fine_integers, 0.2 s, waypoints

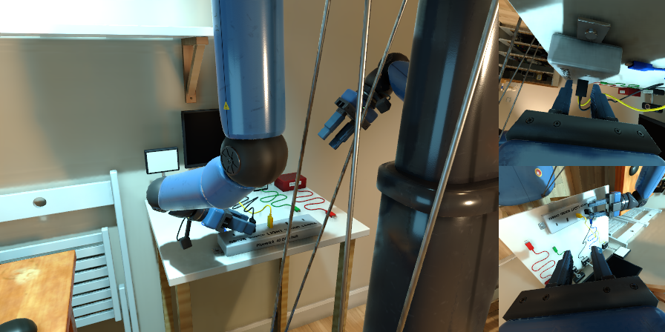R 304 -119 1011, 20 61 -76, 0 78 63, 36. L 307 111 814, 1 -86 -51, 100 1 0, 36. Base. Camera -389 386 1225, 87 -36 -33, -38 -93 0
30389,-11876,101098,989,27817,9811,3574,30651,11070,81355,15855,15994,-8946,3575,0,0,0

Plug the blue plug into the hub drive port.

30379,-11874,101096,988,27818,9809,3574,30341,12917,81953,15822,16066,-8965,2975,-5,-22,1
